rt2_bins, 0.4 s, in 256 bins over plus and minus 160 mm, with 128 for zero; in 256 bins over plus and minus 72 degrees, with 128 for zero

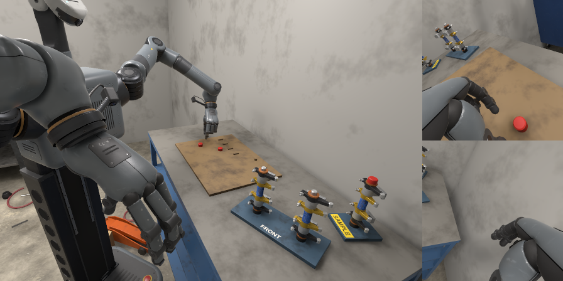R 548 -258 331, 0 0 -100, 100 0 0, 96, tips 17 -13 122, 29 106 123, 6 107 125, -18 107 121. L 252 556 76, -12 -7 -99, -67 74 3, 22, tips 17 -20 124, 26 -73 125, 6 -44 75, -13 -40 66. Base. Camera 743 -440 586, -38 81 -44, 90 44 3

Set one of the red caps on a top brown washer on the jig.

0 128 128 128 128 128 128 0 128 128 128 128 128 128 128 128 128 128 128 128 120 119 114 128 128 128 197 128 128 128 128 128 128 128 128 128 128 128 128 128 128 128
